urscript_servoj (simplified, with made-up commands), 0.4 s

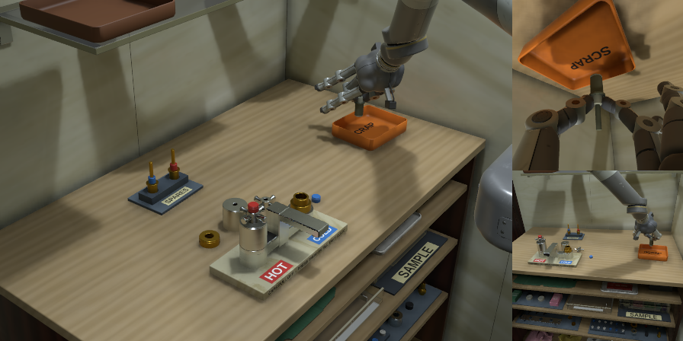R joints 30 77 -21 63 -83 -19 21, 716 -550 104, 54 -36 -77, 62 78 7, 8, tips 0 -17 175, 30 98 175, 0 15 177, -30 102 174. Torso joints 908. Camera -88 923 860, 53 -68 -51, -79 -61 0
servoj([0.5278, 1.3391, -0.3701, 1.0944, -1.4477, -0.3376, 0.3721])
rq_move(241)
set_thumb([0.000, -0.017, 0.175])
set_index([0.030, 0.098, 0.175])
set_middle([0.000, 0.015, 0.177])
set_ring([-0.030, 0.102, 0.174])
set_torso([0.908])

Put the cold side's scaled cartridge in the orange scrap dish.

servoj([0.5282, 1.3543, -0.3650, 1.0833, -1.4361, -0.3303, 0.3588])
rq_move(255)
set_thumb([0.000, 0.016, 0.156])
set_middle([0.000, -0.034, 0.144])
set_ring([-0.030, 0.108, 0.170])
